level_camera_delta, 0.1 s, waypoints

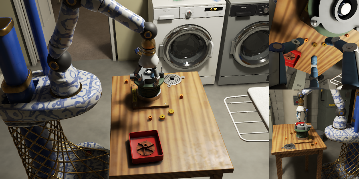R 32 806 1123, 0 100 0, 99 0 11, 58, tips 0 -36 146, 32 19 146, -32 19 147. Base. Camera 1784, -3 61 79, 100 4 0

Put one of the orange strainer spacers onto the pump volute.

R500522479500505499501t500500500i500500500m500501500 B500500500
